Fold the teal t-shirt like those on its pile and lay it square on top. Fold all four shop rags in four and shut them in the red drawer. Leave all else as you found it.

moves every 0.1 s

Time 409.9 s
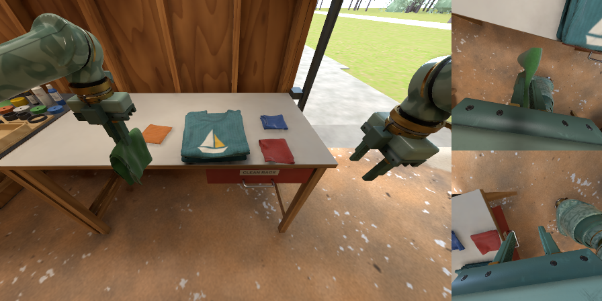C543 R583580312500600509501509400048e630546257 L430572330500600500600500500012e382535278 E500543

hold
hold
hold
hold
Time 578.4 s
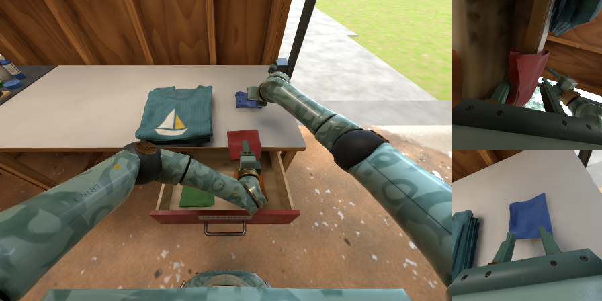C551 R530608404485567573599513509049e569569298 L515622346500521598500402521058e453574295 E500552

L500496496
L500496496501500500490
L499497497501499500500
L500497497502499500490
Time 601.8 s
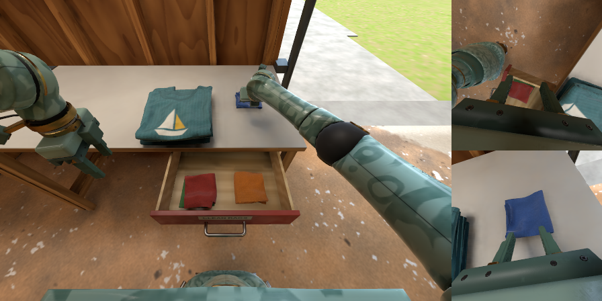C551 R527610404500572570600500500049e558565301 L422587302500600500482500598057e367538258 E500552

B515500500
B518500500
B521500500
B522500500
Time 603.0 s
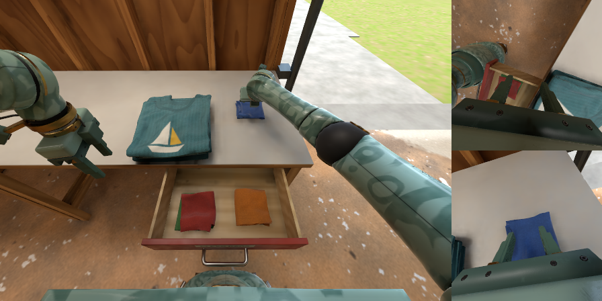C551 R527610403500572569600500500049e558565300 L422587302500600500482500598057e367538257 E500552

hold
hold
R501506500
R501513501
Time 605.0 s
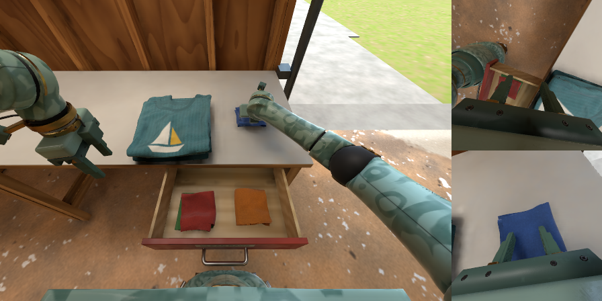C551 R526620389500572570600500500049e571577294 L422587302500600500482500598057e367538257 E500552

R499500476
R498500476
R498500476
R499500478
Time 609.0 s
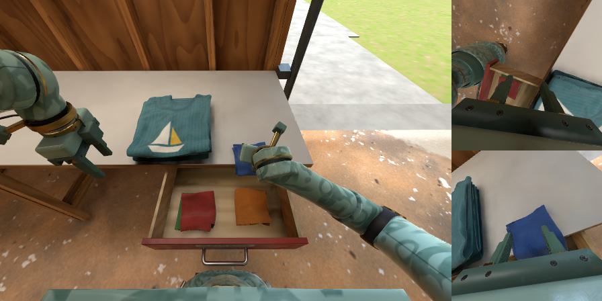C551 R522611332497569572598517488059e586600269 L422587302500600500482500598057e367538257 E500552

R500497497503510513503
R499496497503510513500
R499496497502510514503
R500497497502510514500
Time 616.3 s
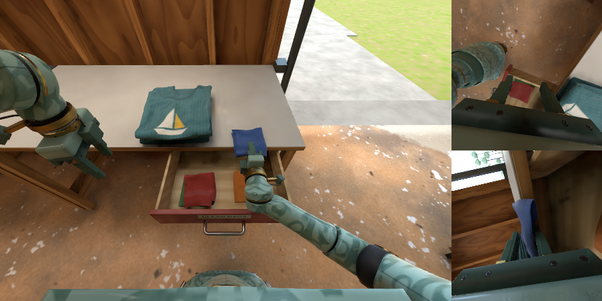C551 R522621345499518598500598482030e582611251 L422587302500600500482500598057e367538257 E500552

R500497498501500500500
R501498499
hold
hold
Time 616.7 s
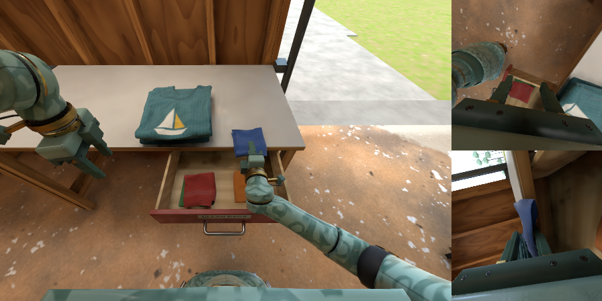C551 R522620344499517598500598483030e582611250 L422587302500600500482500598057e367538257 E500552

hold
R500501500500500500491
R500503500500500500482
R500504499
R500504499500500500493
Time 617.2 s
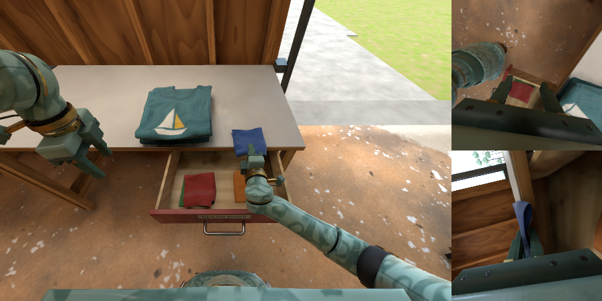C551 R522621344499518598500598482013e582611250 L422587302500600500482500598057e367538257 E500552

R500503499500500500493
R500502500500500500497
R500501500
hold
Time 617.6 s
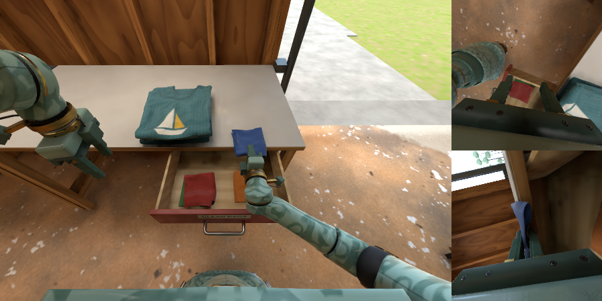C551 R522622344499517599501599483011e582611250 L422587302500600500482500598057e367538257 E500552

hold
R500501500500500500490
hold
hold
R500503499
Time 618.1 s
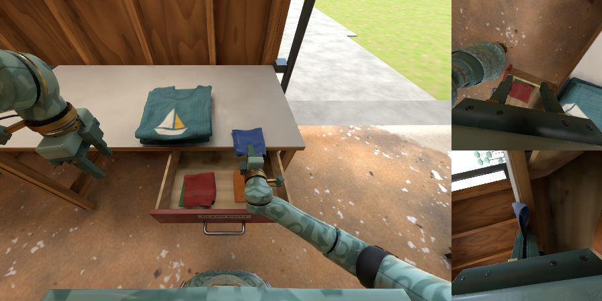C551 R522622345499516599500599484004e582611250 L422587302500600500482500598057e367538257 E500552

hold
hold
R500496498496500500500
R500489497493500500500
R500483497493500500500
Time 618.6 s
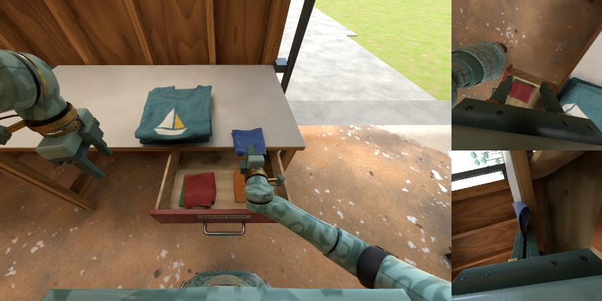C551 R522620344499521598501598479003e582611250 L422587302500600500482500598057e367538257 E500552

R500482497494500501500
R501482498494500500500
R501482497493501500500
R500481494491501500500e493500506
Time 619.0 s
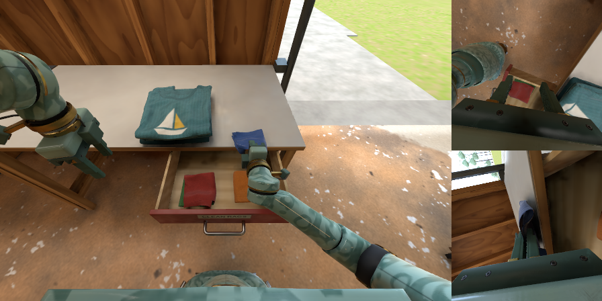C551 R522614343499529596501596471003e581611251 L422587302500600500482500598057e367538257 E500552

R500480491488501500500
R500480489487500500500
R500480489486500500500
R500480488486500500500
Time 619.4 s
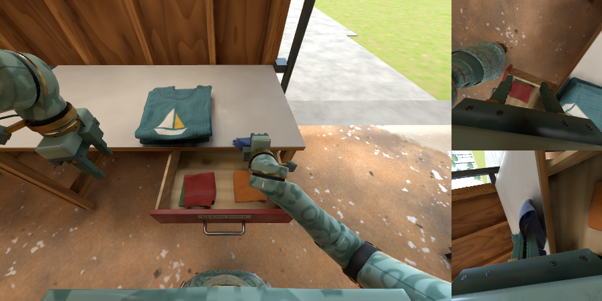C551 R522605339500547588500588453003e574612253 L422587302500600500482500598057e367538257 E500552

R500481488486500500500
R500491488486500500500
R499502488485500500500
R500508489484500500500
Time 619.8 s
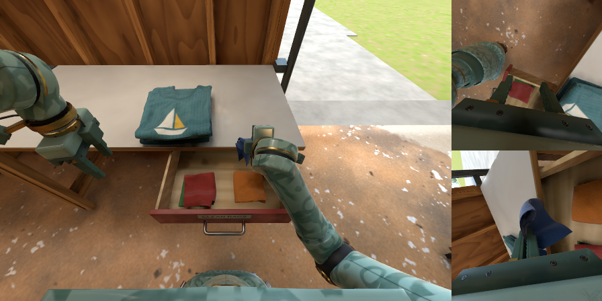C551 R522601334499564577500577436003e561613254 L422587302500600500482500598057e367538257 E500552

R500509489484500500500
R500508488485501500500
R500507488486501500500
R499504492491500500500
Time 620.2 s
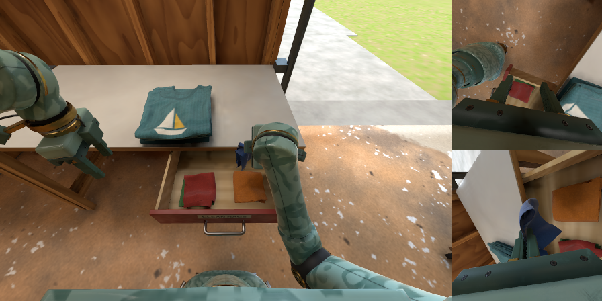C551 R522604330499579562500562421003e546613252 L422587302500600500482500598057e367538257 E500552

R499502497496500500500
hold
hold
hold
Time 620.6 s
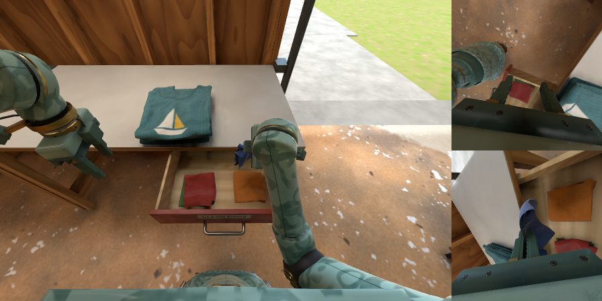C551 R522605329499581559500559419003e543612252 L422587302500600500482500598057e367538257 E500552

hold
hold
hold
hold
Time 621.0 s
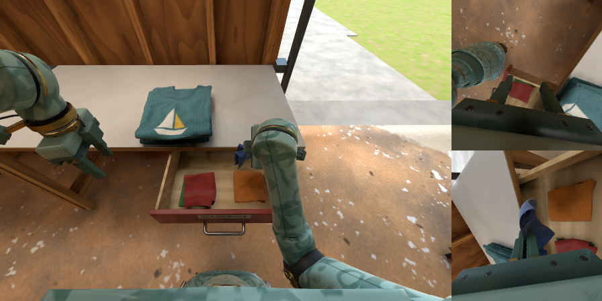C551 R522605329499581559500559419003e543612252 L422587302500600500482500598057e367538257 E500552

hold
hold
hold
hold
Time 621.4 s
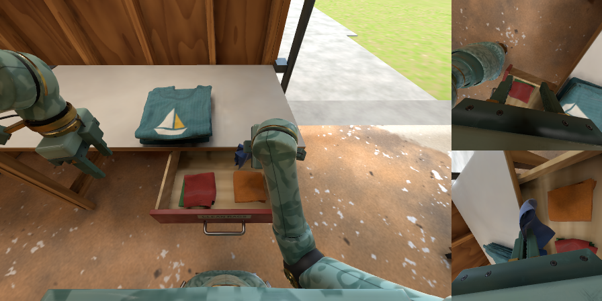C551 R522605329499581559500559419003e543612252 L422587302500600500482500598057e367538257 E500552

hold
hold
hold
hold
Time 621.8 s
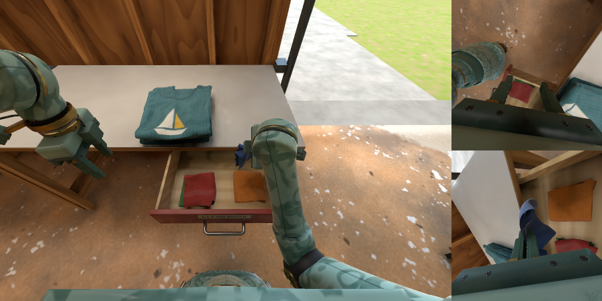C551 R522605329499581559500559419003e543612252 L422587302500600500482500598057e367538257 E500552

hold
hold
hold
hold
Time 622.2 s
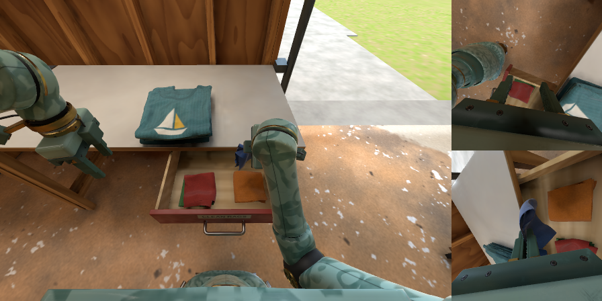C551 R522605329499581559500559419003e543612252 L422587302500600500482500598057e367538257 E500552

hold
hold
hold
hold
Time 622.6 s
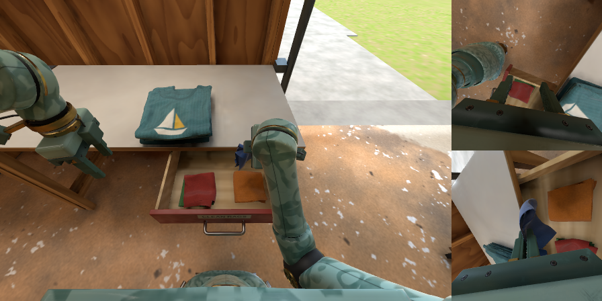C551 R522605329499581559500559419003e543612252 L422587302500600500482500598057e367538257 E500552

R501507502501500500500
R501515505502500500500
R501520506503500500500
R501520506504500500500
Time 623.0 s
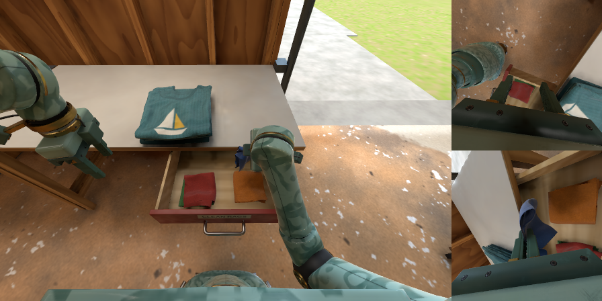C551 R522610331500579561500561421003e550614251 L422587302500600500482500598057e367538257 E500552

R500519506504500500500e530502500
R500518507503500500500
R500517507504500500500
R500516507505499500500
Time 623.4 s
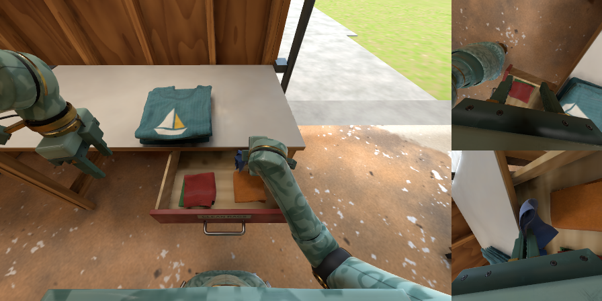C551 R522618334500576565500565424003e561614251 L422587302500600500482500598057e367538257 E500552

R500515508506499500500
R501514508506500501500
R500510508507500501500
R500507509507500500500
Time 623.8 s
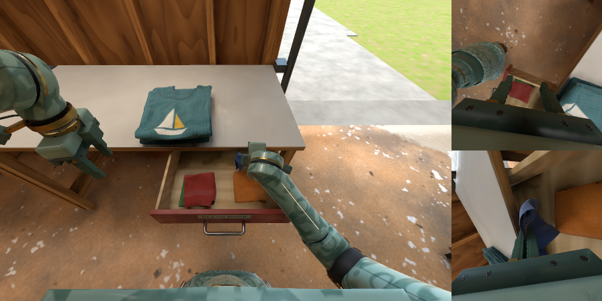C551 R522623337500571570500570429003e569614251 L422587302500600500482500598057e367538257 E500552

R500505509506500500500
R500505508505500500500
R500502505
R500500502502500500500
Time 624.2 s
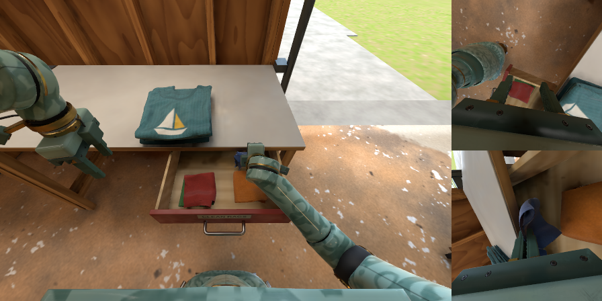C551 R522626340500565576500576435003e572613251 L422587302500600500482500598057e367538257 E500552

hold
hold
hold
hold
R500503499
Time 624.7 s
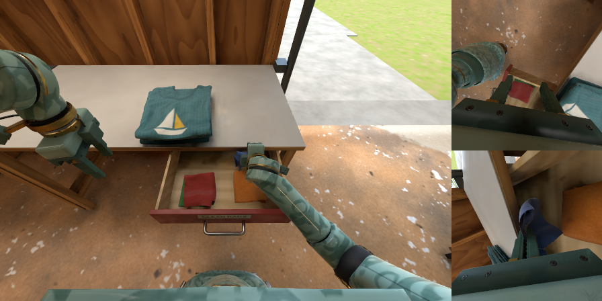C551 R522626340500564577500577436003e572613251 L422587302500600500482500598057e367538257 E500552

R500506499
R501507499
R501507498
R500505493498500500500
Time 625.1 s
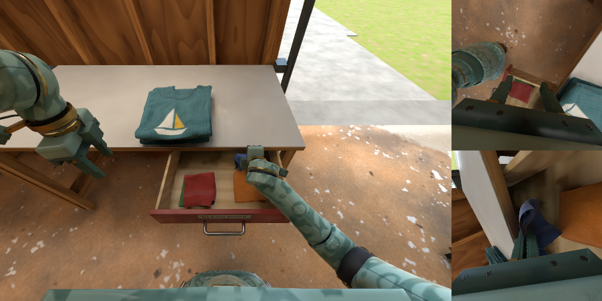C551 R522629340500564577500577436003e573613251 L422587302500600500482500598057e367538257 E500552

R500503487497500500500
R500502484497500500500
R500502483496500500500
R500502483495500500500
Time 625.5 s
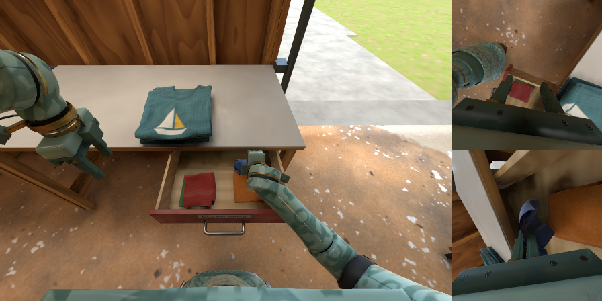C551 R522630333500568573500573432003e572615247 L422587302500600500482500598057e367538257 E500552

R500501483495500500500
R500501482494500500500
R501501482494500500500
R500502483493500500500
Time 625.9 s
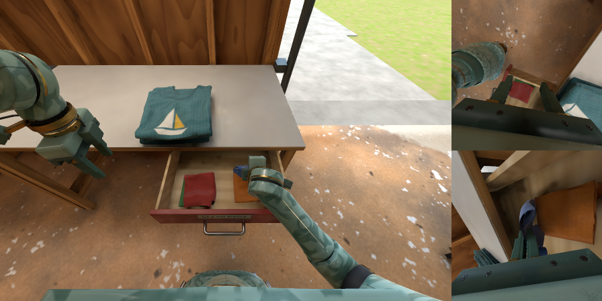C551 R522631326499574567500567426003e570616242 L422587302500600500482500598057e367538257 E500552

R500503484492500500500
R500504484491500500500
R500504486492500500500
R500502491495500499500
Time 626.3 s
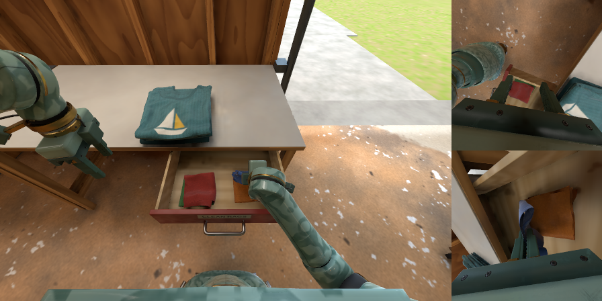C551 R522632321499581559500559419003e566617239 L422587302500600500482500598057e367538257 E500552

hold
R500500499499500500500
hold
hold
hold
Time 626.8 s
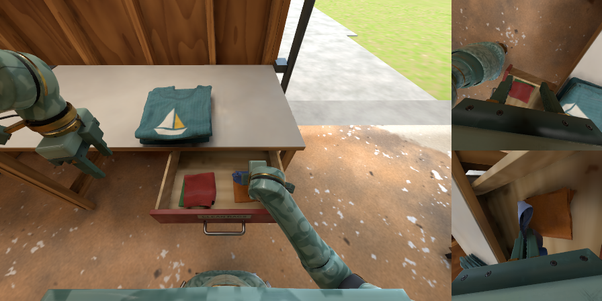C551 R522632320500582557500557418003e565617239 L422587302500600500482500598057e367538257 E500552

R500502494496500500500
R500505489491500500500
R500507486489500500500
R500508486489501500500
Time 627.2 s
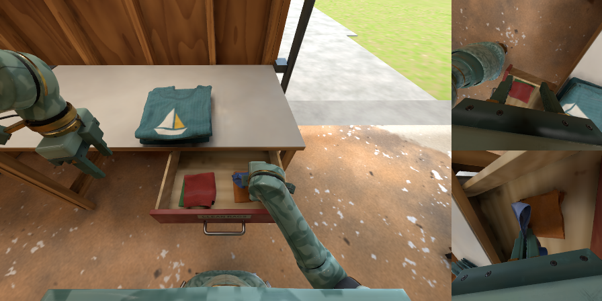C551 R522634316499587549501549413003e561618237 L422587302500600500482500598057e367538257 E500552

R500509488490501500500
R500509490491500500500
R500509491491500500500
R500510492491500500500
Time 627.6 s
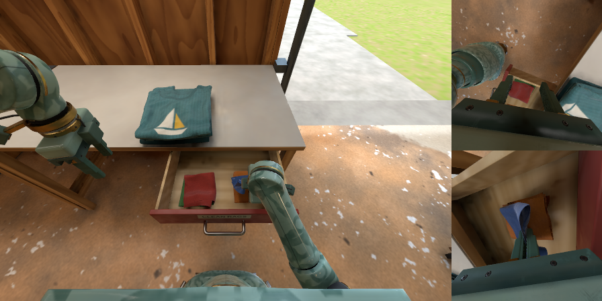C551 R522638312499593537500537407003e555618235 L422587302500600500482500598057e367538257 E500552

R500510494492500500500
R500511496492500500500e495499504
R500511498493500500500e495499505
R501510499493500500500e494499504
